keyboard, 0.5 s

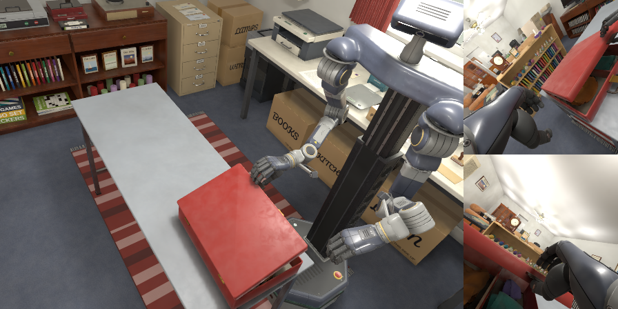R 229 910 834, -65 65 -39, -56 -76 -34, 31, tips 15 22 125, 21 68 125, 4 68 125, -12 69 122, -28 71 109. L 441 842 522, -14 99 -1, 98 14 12, 45, tips 15 -17 124, 21 -77 125, 4 -77 125, -13 -77 122, -27 -79 109. Base. Camera 1120, 9 68 73, 99 -13 0

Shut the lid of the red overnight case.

R> d8 f32 w5 i1 l1 thumb 0 1 0 index 0 1 0 middle 0 1 0
